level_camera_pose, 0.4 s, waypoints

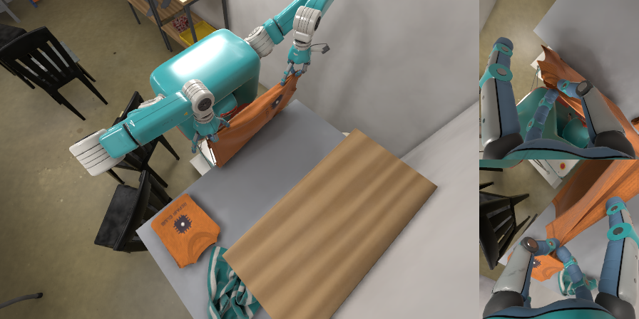R -146 689 411, -1 100 -1, 66 0 -75, 0, tips 0 -8 122, 76 0 122, 0 4 119, -76 0 122. L 178 691 697, -1 100 -1, 67 0 -74, 2, tips 0 6 123, 76 0 122, 0 -10 123, -76 0 122. Base. Camera 949, -6 90 42, 100 7 0
R464672353499600499566500425000t500500500i500500500m500500500r500500500 L544673424499600499567500426002t500500500i500500500m500500500r500500500 B500500500

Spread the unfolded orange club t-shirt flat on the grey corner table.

R471683345499600499566500425000t500525481m500471473 L552684416499600499567500426000t500471476m500537465
